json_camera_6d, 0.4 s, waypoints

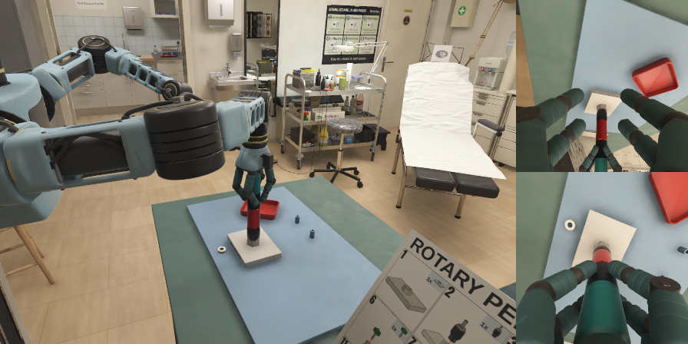R -10 59 789, -2 91 41, 69 -29 66, 10, tips 19 -13 131, 19 13 131, -19 13 131, -19 -13 131. L -166 -23 948, 31 95 2, 75 -26 61, 36, tips 19 26 131, 19 -26 131, -19 -26 131, -19 26 131. Base. Camera 1407, 2 -91 -41
{"right": {"position": [-0.010, 0.059, 0.789], "rotation": [-0.721, -0.297, 0.626, 0.693, -0.289, 0.660], "gripper": 0.010, "thumb": [0.019, -0.013, 0.131], "index": [0.019, 0.013, 0.131], "middle": [-0.019, 0.013, 0.131], "ring": [-0.019, -0.013, 0.131]}, "left": {"position": [-0.166, -0.023, 0.948], "rotation": [-0.582, 0.176, 0.794, 0.751, -0.257, 0.608], "gripper": 0.036, "thumb": [0.019, 0.026, 0.131], "index": [0.019, -0.026, 0.131], "middle": [-0.019, -0.026, 0.131], "ring": [-0.019, 0.026, 0.131]}, "base": [0.000, 0.000, 0.000]}

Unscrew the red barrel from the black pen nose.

{"right": {"position": [-0.009, 0.059, 0.789], "rotation": [-0.733, -0.292, 0.614, 0.680, -0.294, 0.672], "gripper": 0.025, "thumb": [0.019, -0.020, 0.131], "index": [0.019, 0.020, 0.131], "middle": [-0.019, 0.020, 0.131], "ring": [-0.019, -0.020, 0.131]}, "left": {"position": [-0.167, -0.023, 0.948], "rotation": [-0.582, 0.175, 0.794, 0.751, -0.257, 0.608], "gripper": 0.036, "thumb": [0.019, 0.026, 0.131], "index": [0.019, -0.026, 0.132], "middle": [-0.019, -0.026, 0.132], "ring": [-0.019, 0.026, 0.132]}, "base": [0.000, 0.000, 0.000]}
